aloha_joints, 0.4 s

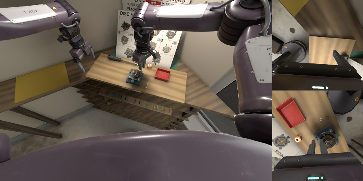R joints 105 14 -116 75 -72 20 109, 563 -79 109, 0 0 -100, -67 75 0, 15. L joints 108 22 -130 61 -68 30 15, 625 248 113, 0 0 -100, 92 -39 0, 110. Torso joints 755. Base. Camera 125 -5 589, 50 -5 -87, -9 -100 0
[1.884, 0.392, -2.272, 1.059, -1.192, 0.523, 0.265, 1.00, 1.839, 0.243, -2.026, 1.301, -1.258, 0.348, 1.897, 0.14, 0.755, 0.000, 0.000, 0.000]

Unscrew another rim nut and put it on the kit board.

[1.884, 0.393, -2.272, 1.059, -1.191, 0.523, 0.265, 1.00, 1.829, 0.222, -2.053, 1.275, -1.231, 0.359, 1.966, 0.14, 0.756, 0.000, 0.000, 0.000]
